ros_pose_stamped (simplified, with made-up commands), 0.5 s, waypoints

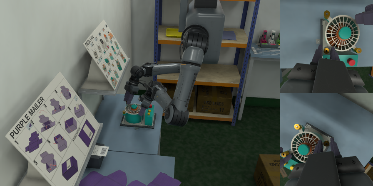R 429 -69 106, 29 24 -93, 64 -77 0, 28. L 317 44 105, 37 -5 -93, -15 -99 0, 30. Base. Camera 101 1527 1134, 13 -85 -51, -99 -15 0
right_pose: {position: {x: 0.4294, y: -0.0693, z: 0.1062}, orientation: {x: -0.922, y: -0.336, z: -0.180, w: 0.067}}
right_gripper: {position: 0.0276}
left_pose: {position: {x: 0.3166, y: 0.0437, z: 0.1045}, orientation: {x: 0.978, y: -0.074, z: 0.192, w: 0.013}}
left_gripper: {position: 0.0298}
base: {forward: 0.0000, left: 0.0000, turn_left: 0.000}

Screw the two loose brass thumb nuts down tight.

right_pose: {position: {x: 0.4279, y: -0.0699, z: 0.1051}, orientation: {x: -0.905, y: -0.379, z: -0.176, w: 0.075}}
left_pose: {position: {x: 0.3160, y: 0.0434, z: 0.1050}, orientation: {x: 0.980, y: -0.076, z: 0.186, w: 0.013}}
base: {forward: 0.0001, left: -0.0003, turn_left: 0.000}
